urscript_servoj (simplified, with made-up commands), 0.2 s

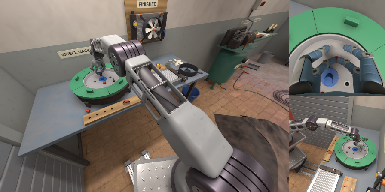R joints -30 66 39 10 49 70, 1046 477 120, 33 34 -88, 72 -70 0, 34, tips 18 -25 147, 18 25 147, -18 6 143, -18 -10 143. Torso joints 379. Base. Camera 303 181 551, 69 -8 -72, -11 -99 0
servoj([-0.5282, 1.1488, 0.6733, 0.1728, 0.8515, 1.2195])
rq_move(187)
set_thumb([0.018, -0.025, 0.147])
set_index([0.018, 0.025, 0.147])
set_middle([-0.018, 0.006, 0.143])
set_ring([-0.018, -0.010, 0.143])
set_torso([0.379])
set_base([0.000, 0.000, 0.0000])

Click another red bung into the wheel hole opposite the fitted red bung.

servoj([-0.5280, 1.1616, 0.6801, 0.1734, 0.8388, 1.2162])
set_middle([-0.018, 0.011, 0.148])
set_ring([-0.018, -0.011, 0.148])
set_base([0.000, 0.000, 0.0003])
